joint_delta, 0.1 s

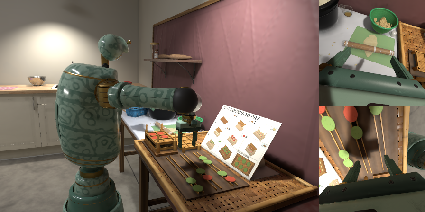R joints 105 53 -107 116 -120 93 124, 440 -239 159, -1 0 -100, -100 0 1, 66. L joints 39 98 -52 135 38 -50 -90, 461 403 204, 77 4 -64, 5 -100 -1, 110. Torso joints 291. Base. Camera -45 -1102 563, 35 91 -21, 93 -35 3

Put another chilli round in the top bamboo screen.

R487551484452497477415500 L500500500500500499500500 B500500500
